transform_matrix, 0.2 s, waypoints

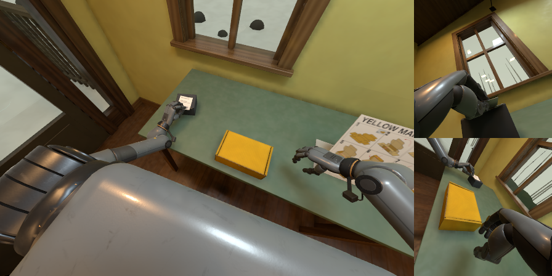R 418 -264 154, 6 7 -100, 62 78 9, 30, tips 17 23 124, 26 70 124, 6 69 124, -15 71 121. L 563 343 92, 89 -28 -37, -41 -12 -91, 0, tips 17 -39 123, 24 -50 124, 6 -54 124, -13 -55 120. Base. Head 21 60. Camera 113 24 686, 46 18 -87, 36 -93 0
right matrix: -0.786 0.616 0.061 0.418 0.619 0.782 0.070 -0.264 -0.004 0.093 -0.996 0.154; gripper: 0.030; thumb: 0.017 0.023 0.124; index: 0.026 0.070 0.124; middle: 0.006 0.069 0.124; ring: -0.015 0.071 0.121
left matrix: -0.208 -0.408 0.889 0.563 -0.954 -0.116 -0.277 0.343 0.216 -0.905 -0.365 0.092; gripper: 0.000; thumb: 0.017 -0.039 0.123; index: 0.024 -0.050 0.124; middle: 0.006 -0.054 0.124; ring: -0.013 -0.055 0.120
base: 0.000 0.000 0.000
head: 0.368 1.050

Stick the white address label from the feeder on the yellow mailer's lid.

right matrix: -0.778 0.624 0.070 0.419 0.628 0.775 0.068 -0.265 -0.012 0.097 -0.995 0.154; gripper: 0.029; thumb: 0.017 0.024 0.123; index: 0.025 0.070 0.124; middle: 0.006 0.070 0.124; ring: -0.015 0.070 0.121
left matrix: -0.210 -0.407 0.889 0.555 -0.954 -0.116 -0.278 0.340 0.216 -0.906 -0.363 0.153; gripper: 0.001; thumb: 0.018 -0.046 0.120; index: 0.023 -0.043 0.122; middle: 0.006 -0.053 0.123; ring: -0.013 -0.054 0.120
